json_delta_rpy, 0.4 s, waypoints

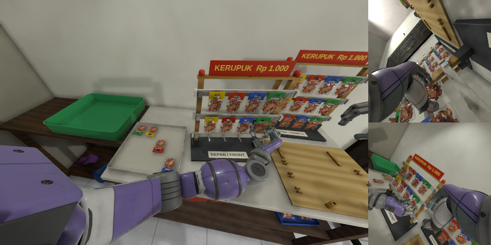R 616 -242 1043, 23 36 -91, 48 77 42, 30, tips 15 24 124, 21 69 125, 3 69 125, -12 70 121. L 682 -58 902, 87 47 17, -47 88 1, 56, tips 15 -11 124, 23 -82 126, 6 -82 125, -10 -40 63. Base. Head 29 40. Camera 175 42 1271, 67 37 -64, 49 -87 0

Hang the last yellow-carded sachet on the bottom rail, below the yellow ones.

{"right": {"position": {"x": 0.1, "y": -0.2, "z": -0.1}, "thumb": {"thumb_x": -0.1, "thumb_y": -0.8, "thumb_z": 0.0}, "index": {"index_x": 0.0, "index_y": 0.7, "index_z": 0.5}, "middle": {"middle_x": 0.0, "middle_y": 0.2, "middle_z": 0.1}, "ring": {"ring_x": -0.5, "ring_y": -0.1, "ring_z": 0.5}}, "left": {"position": {"x": -63.3, "y": -4.6, "z": 0.4}, "rotation": {"roll": -6.2, "pitch": -2.1, "yaw": 3.5}, "grip": 0.59, "thumb": {"thumb_x": 0.1, "thumb_y": -0.4, "thumb_z": 0.0}, "index": {"index_x": 0.0, "index_y": -0.3, "index_z": 0.0}, "middle": {"middle_x": 0.0, "middle_y": -0.2, "middle_z": 0.0}, "ring": {"ring_x": 0.0, "ring_y": -0.1, "ring_z": 2.5}}, "base": {"forward": 0.0, "left": -0.1, "turn_left": 0.0}, "head": {"pan": 0.1, "tilt": -0.1}}
